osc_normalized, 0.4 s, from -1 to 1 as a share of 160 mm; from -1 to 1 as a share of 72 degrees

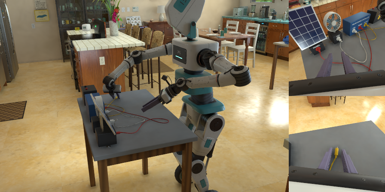R 511 -352 17, -31 -64 -71, -90 44 0, 34. L 470 245 144, 73 -38 -57, -47 -88 0, 33. Base. Camera 897 1615 736, -28 -90 -34, -95 31 -3

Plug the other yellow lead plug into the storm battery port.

[0.000, 0.000, 0.000, 0.000, 0.000, 0.000, 0.99, 0.000, 0.000, 0.000, 0.000, 0.000, 0.000, 0.49, 0.000, 0.000, 0.000]
